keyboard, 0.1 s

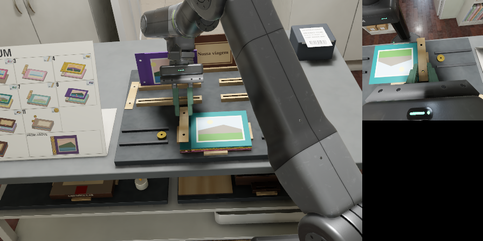R -44 627 695, -1 79 -62, -100 -1 1, 23. Base. Camera 1586, -6 69 72, 100 8 0

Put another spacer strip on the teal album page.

> d1 f2 x22
